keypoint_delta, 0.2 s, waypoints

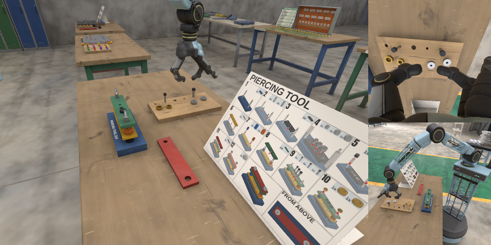R 25 346 912, 0 100 -1, 90 0 43, 32, tips 0 -29 158, 30 125 157, 0 26 160, -30 125 157. Base. Camera 471, 1 54 84, 100 -1 0

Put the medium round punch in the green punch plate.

R520514524501501502501500503t500500500i500501500m500500500r500500500 B500500500
